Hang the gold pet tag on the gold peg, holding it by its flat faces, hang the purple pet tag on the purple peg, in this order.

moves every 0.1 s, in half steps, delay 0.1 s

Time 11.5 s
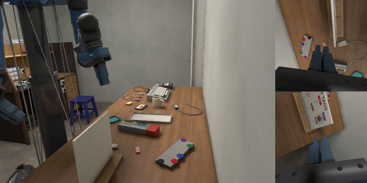C515 R408555376571570509569434472009e340532444 L462541420521596484420526553007e428522497

R514484516486480484500 L425474431488478508500
R514482516486482484500 L425474431488476508500
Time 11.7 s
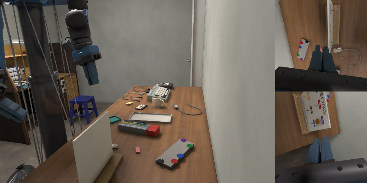C515 R409553378574566512567428481009e340532444 L453538412520596482415526546007e425519493

R513484514487482486500 L430474433491478509500
R511484515488486488500 L440474440491478509500
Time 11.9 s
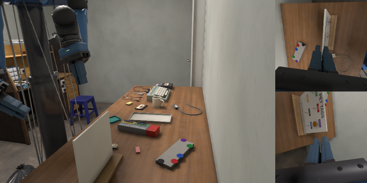C515 R411551379577563513564424490009e340533445 L445536404519596480410525536007e422516488

R509486511491490489500 L452478452493482508500
R506490508494492492500 L465484467494488505500
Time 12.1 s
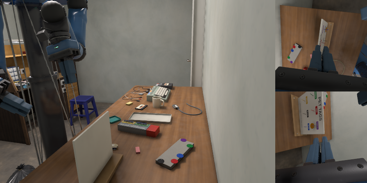C515 R412550381579560514561421496009e340533446 L439533398518596479407523528007e419512483

R504494505496494495500 L481490482497492503500
R502498504 L493496494
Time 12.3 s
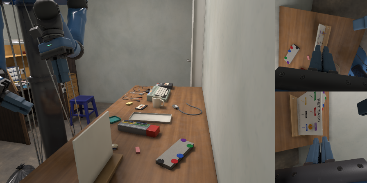C515 R412549381580558515559419500009e340533446 L435532395517596478406522524007e418509480

hold
hold
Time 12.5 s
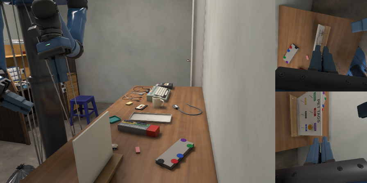C515 R413549382580558516558419500009e340533446 L435531394517596478405522523007e417508479

hold
R500502500 L501502502
R500510500e500512500 L501510502e501514502
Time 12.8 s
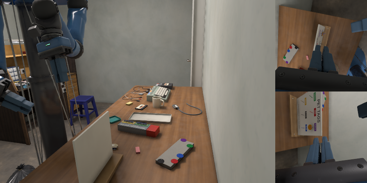C515 R413549382580558516558419500009e339533446 L435531394517596478405522523007e417508479

R500522500e500524500 L500522500e500526500
R500532500e500534500 L500532500e500534500
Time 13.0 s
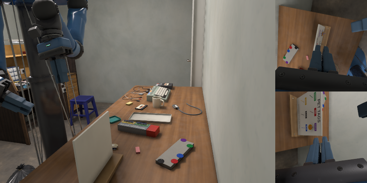C515 R413550382580558516558419500009e340534446 L435532395517596478405522523007e417510480

R500540500e500538500 L500540500e501540502
R500548500e499542503 L500548500e500546504
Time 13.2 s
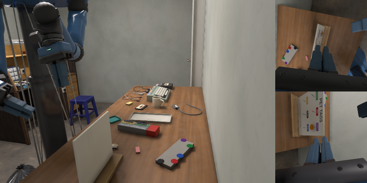C515 R413554382580558516558419500009e340538446 L435536395517596478405522523007e417513480

R500550500e499542503 L500550500e500546504
R500544500e499542503 L500544500e499544503
